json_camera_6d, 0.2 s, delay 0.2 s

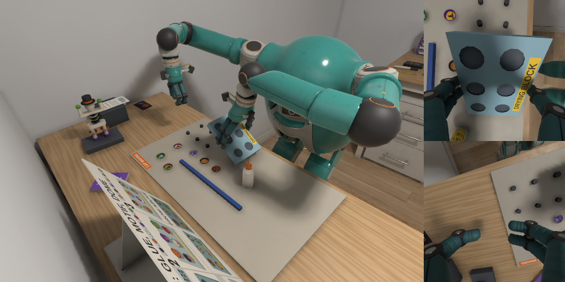R -135 -155 971, 6 80 59, 46 50 -73, 41, tips 0 -30 129, 12 29 131, -12 29 131. L 76 -19 824, -13 65 75, 76 -42 50, 106, tips 0 63 146, 12 -60 147, -12 -60 147. Base. Camera 557, -5 -81 -59
{"right": {"position": [-0.135, -0.155, 0.971], "rotation": [0.886, -0.317, 0.339, 0.460, 0.503, -0.732], "gripper": 0.041, "thumb": [0.000, -0.030, 0.129], "index": [0.012, 0.029, 0.131], "middle": [-0.012, 0.029, 0.131]}, "left": {"position": [0.076, -0.019, 0.824], "rotation": [-0.641, -0.628, 0.441, 0.757, -0.423, 0.498], "gripper": 0.106, "thumb": [0.000, 0.063, 0.146], "index": [0.012, -0.060, 0.147], "middle": [-0.012, -0.060, 0.147]}, "base": [0.000, 0.000, 0.000]}

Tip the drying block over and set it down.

{"right": {"position": [-0.135, -0.156, 0.971], "rotation": [0.886, -0.315, 0.340, 0.459, 0.503, -0.732], "gripper": 0.042, "thumb": [0.000, -0.030, 0.129], "index": [0.012, 0.029, 0.131], "middle": [-0.012, 0.029, 0.131]}, "left": {"position": [0.070, -0.037, 0.820], "rotation": [-0.580, -0.789, 0.201, 0.753, -0.425, 0.503], "gripper": 0.091, "thumb": [0.000, 0.035, 0.147], "index": [0.012, -0.035, 0.148], "middle": [-0.012, -0.036, 0.148]}, "base": [0.000, 0.000, 0.000]}
